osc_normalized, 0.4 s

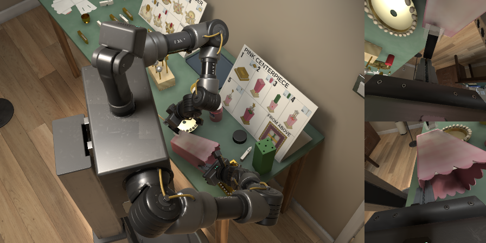R 280 124 46, -47 67 -57, 82 58 0, 2. L 187 322 131, -46 36 -81, -67 -74 5, 3. Base. Camera 91 -679 1565, 9 56 -82, 97 -24 -6

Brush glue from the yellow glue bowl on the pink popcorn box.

[0.000, 0.000, 0.000, 0.000, 0.000, 0.000, 0.99, -0.017, 0.058, -0.044, -0.004, -0.003, -0.023, 0.99, 0.000, 0.000, 0.000]
